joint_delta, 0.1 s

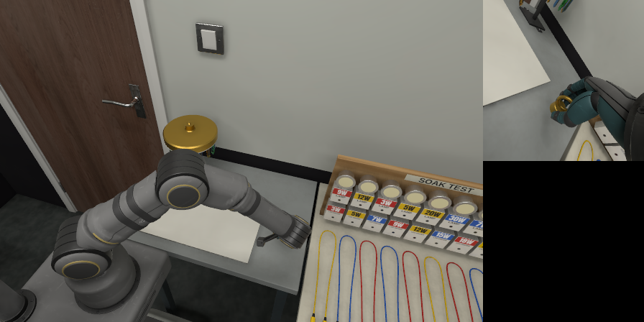R joints 59 47 -5 91 61 53 -125, 371 -354 63, 7 -1 -100, 94 33 7, 16, tips 13 24 104, 20 54 105, 5 52 105. Torso joints 579. Base. Camera -151 -391 847, 69 21 -69, 30 -95 1

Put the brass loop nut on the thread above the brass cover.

R475401530611521474486485t502520493i498489497m500491496 B500500500
